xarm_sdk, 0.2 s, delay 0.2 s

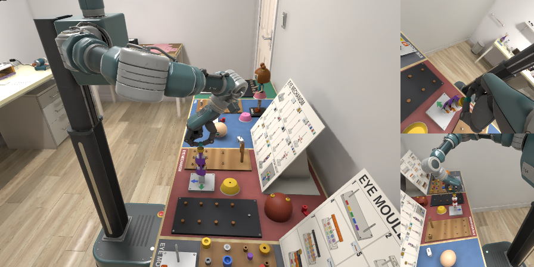R 406 -200 157, 1 0 -100, -98 -21 0, 4, tips 18 34 106, 18 59 107, 6 45 63, -10 43 56, -22 42 51. Base. Camera 473 -872 615, -8 85 -52, 100 8 -4
arm.set_servo_cartesian([405.9, -199.6, 157.1, -179.8, -0.3, -78.1])
arm.set_gripper_position(32)
arm.move_thumb(18.3, 33.6, 105.7)
arm.move_index(18.4, 59.1, 107.3)
arm.move_middle(6.2, 45.2, 63.0)
arm.move_ring(-10.4, 42.7, 56.4)
arm.move_little(-21.9, 41.8, 51.3)
base.move(0.0, 0.0, 0.0)

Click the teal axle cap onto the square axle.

arm.set_servo_cartesian([405.9, -199.6, 155.2, -179.9, 0.1, -78.1])
arm.set_gripper_position(0)
arm.move_thumb(19.7, 50.1, 97.3)
arm.move_index(21.8, 43.1, 97.9)
arm.move_middle(6.2, 44.4, 63.6)
arm.move_ring(-10.4, 42.7, 57.4)
arm.move_little(-20.9, 40.8, 52.3)
